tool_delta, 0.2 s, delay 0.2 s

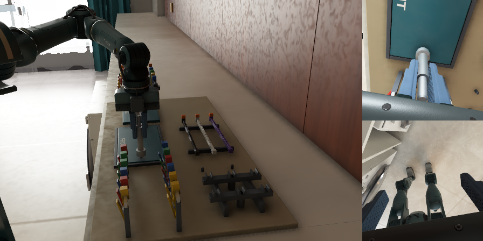R -363 223 325, 0 100 0, -58 0 -82, 110. L -117 383 866, 0 100 0, 100 0 10, 15. Base. Camera 481, -1 37 93, 100 2 0

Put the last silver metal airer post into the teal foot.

R500500500 L500501508500500500485 B500500500
